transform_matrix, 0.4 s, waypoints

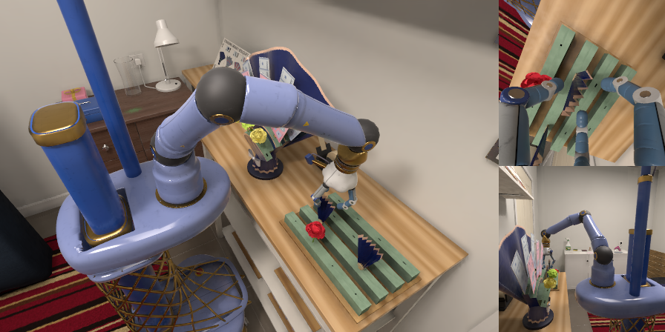R 438 -265 156, -1 18 -98, 100 0 -1, 58, tips 0 -36 146, 32 19 146, -32 19 146. Base. Camera -6 -645 754, 34 68 -65, 89 -46 -2
matrix: 0.003 1.000 -0.013 0.438 0.985 0.000 0.175 -0.265 0.175 -0.013 -0.984 0.156; gripper: 0.058; thumb: 0.000 -0.036 0.146; index: 0.032 0.019 0.146; middle: -0.032 0.019 0.146
base: 0.000 0.000 0.000

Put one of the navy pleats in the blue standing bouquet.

matrix: 0.003 1.000 -0.012 0.435 0.985 -0.001 0.174 -0.265 0.174 -0.012 -0.985 0.146; gripper: 0.044; thumb: 0.000 -0.029 0.146; index: 0.026 0.015 0.146; middle: -0.025 0.014 0.146
